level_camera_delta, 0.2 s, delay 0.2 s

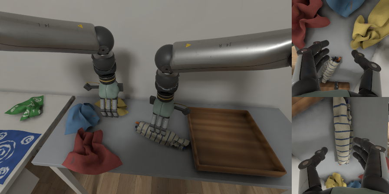R 70 479 378, 1 100 -2, -41 -2 -91, 68, tips 0 -44 145, 23 41 147, 0 41 147, -23 42 147. L -141 446 440, -1 100 0, 7 0 100, 60, tips 0 40 145, 23 -37 147, 0 -38 146, -23 -38 147. Base. Camera 553, 0 66 76, 100 0 0

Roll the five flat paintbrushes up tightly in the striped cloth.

R494522501501502500491t500507500i500496500m500496500r500496500 L500500500500500500501t500500500i500499500m500499500r500500500
